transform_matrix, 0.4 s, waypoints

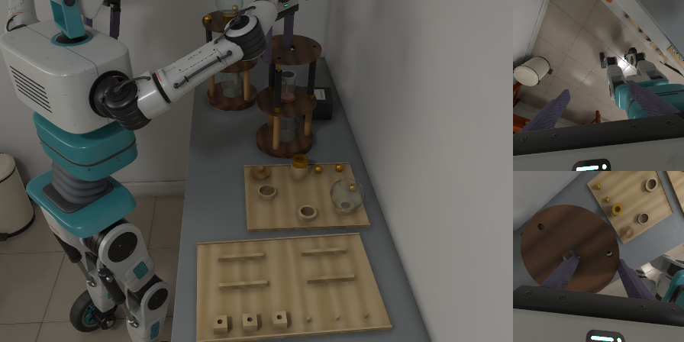R 569 -251 356, 0 0 -100, -100 -4 0, 84. L 284 249 344, -26 0 -97, 0 -100 0, 128. Base. Camera -468 -1098 984, 58 52 -63, 67 -74 0
right matrix: 0.039 -0.999 0.003 0.569 -0.999 -0.039 0.003 -0.251 -0.003 -0.003 -1.000 0.356; gripper: 0.084
left matrix: 0.965 0.003 -0.262 0.284 0.003 -1.000 -0.002 0.249 -0.262 0.001 -0.965 0.344; gripper: 0.128
base: 0.000 0.000 0.000

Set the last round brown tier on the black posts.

right matrix: 0.046 -0.999 0.002 0.569 -0.999 -0.046 0.002 -0.251 -0.002 -0.002 -1.000 0.340; gripper: 0.077
left matrix: 0.965 0.003 -0.261 0.284 0.003 -1.000 -0.002 0.250 -0.261 0.001 -0.965 0.344
